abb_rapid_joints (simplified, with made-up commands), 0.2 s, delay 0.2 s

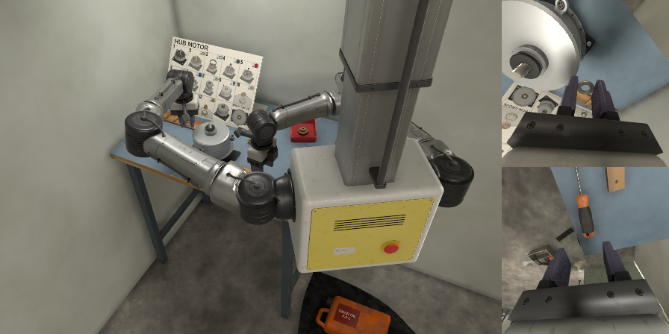R joints 91 -12 -93 95 91 -87 -126, 333 195 949, 0 0 -100, 80 -60 0, 52. L joints 102 55 -109 77 99 -82 15, 592 440 960, 1 0 -100, 9 100 0, 25. Torso joints 274. Base. Camera -666 279 1922, 72 -3 -69, -9 -100 -4
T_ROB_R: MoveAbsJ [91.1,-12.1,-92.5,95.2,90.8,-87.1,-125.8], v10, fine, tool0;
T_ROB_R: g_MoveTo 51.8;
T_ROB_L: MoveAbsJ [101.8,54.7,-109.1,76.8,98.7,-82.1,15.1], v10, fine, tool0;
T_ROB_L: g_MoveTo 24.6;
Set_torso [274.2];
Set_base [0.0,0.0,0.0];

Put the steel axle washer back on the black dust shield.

T_ROB_R: MoveAbsJ [91.1,-12.1,-92.6,95.2,90.8,-87.1,-125.7], v10, fine, tool0;
T_ROB_L: MoveAbsJ [104.4,53.7,-106.6,88.4,98.8,-85.3,27.7], v300, fine, tool0;
T_ROB_L: g_MoveTo 0.2;
Set_base [0.2,-0.1,0.0];
